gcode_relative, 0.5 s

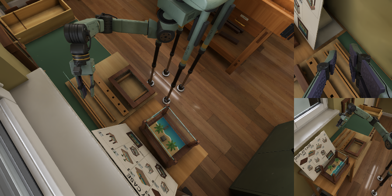R 810 109 245, 36 50 -79, 81 -59 -1, 24. Base. Camera 833 483 894, -30 -27 -91, -77 64 7

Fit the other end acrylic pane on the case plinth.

G91 G1 X28.5 Y-108.0 Z-40.9 A1.0 B-0.6 C20.7 S24.0
